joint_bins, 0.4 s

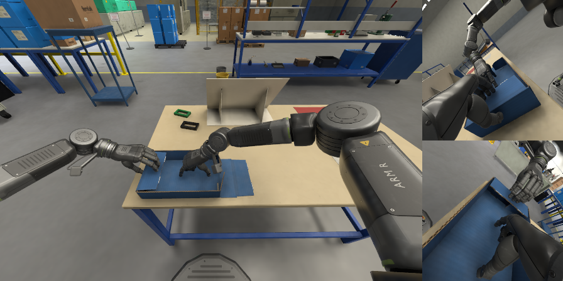R joints 100 14 -117 88 119 -30 -36, 447 72 12, 1 1 -100, -1 100 1, 73, tips 15 -14 121, 15 105 124, 6 44 74, -10 40 66, -21 39 59. L joints 69 67 -75 92 140 -64 -85, 434 244 66, 1 -38 -92, -1 92 -38, 49, tips 15 -14 124, 21 -78 125, 4 -78 125, -12 -72 122, -28 -75 110. Torso joints 240. Base. Head 0 39. Camera 120 2 532, 72 0 -70, 0 -100 0

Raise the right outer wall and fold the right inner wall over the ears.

128 128 128 128 128 128 128 155 129 128 128 128 128 128 128 128 128 128 128 128 128 128 128 133 127 124 133 114 130 141 124 128 128 128 128 128 128 128 128 128 128 128 128 128 128 128 128 128 128 128 128 128
